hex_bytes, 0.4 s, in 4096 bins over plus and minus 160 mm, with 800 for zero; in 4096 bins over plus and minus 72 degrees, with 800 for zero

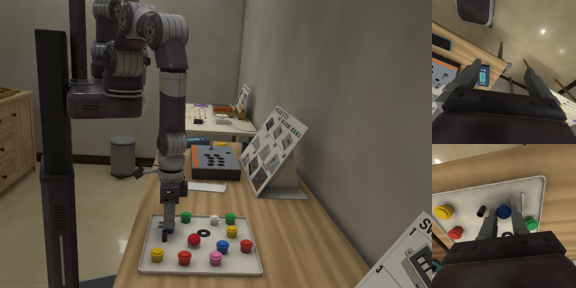R -94 481 856, 0 100 0, -9 0 100, 32. L -354 211 1695, 0 100 0, -41 0 91, 94. Base. Camera 1380, 2 28 96, 100 -7 0

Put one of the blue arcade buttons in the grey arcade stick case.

800800800800800800FFF800800800800800800000800800800
